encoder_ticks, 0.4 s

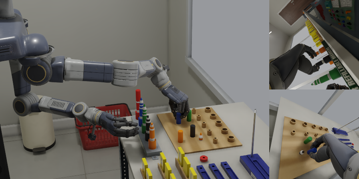R joints 19 82 -105 59 53 -76 99, 651 -203 42, 0 0 -100, 66 -75 0, 13, tips 15 31 124, 24 57 126, 6 61 125, -10 40 63, -21 39 57. L joints -82 15 29 78 47 -5 -142, 414 -268 72, 94 -35 -6, 35 94 0, 33, tips 15 -23 125, 24 -71 126, 7 -70 125, -10 -40 66, -21 -39 60. Torso joints 600. Base. Camera -191 -1640 905, 37 83 -41, 91 -42 -4
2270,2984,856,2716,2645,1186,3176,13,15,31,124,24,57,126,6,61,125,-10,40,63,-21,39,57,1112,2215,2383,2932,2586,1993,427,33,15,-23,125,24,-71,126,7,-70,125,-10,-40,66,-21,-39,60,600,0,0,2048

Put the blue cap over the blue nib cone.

2340,3053,860,2867,2671,1178,3140,0,16,42,121,23,51,124,6,54,123,-10,40,59,-21,39,54,1104,2215,2392,2934,2580,1992,430,33,15,-23,125,24,-70,126,7,-70,125,-10,-40,66,-21,-39,60,599,0,0,2048
